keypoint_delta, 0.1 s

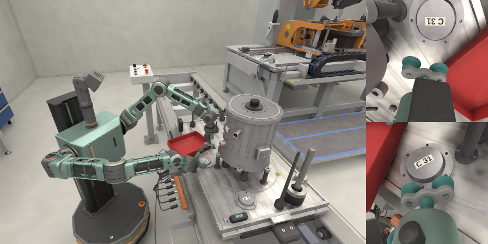R 95 802 867, 42 63 65, 84 0 -54, 40. L 157 765 974, 2 98 -22, -84 14 53, 40. Camera 830, 0 51 86, 100 1 0

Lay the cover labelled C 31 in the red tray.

R501499501 L513509485484499522484511520
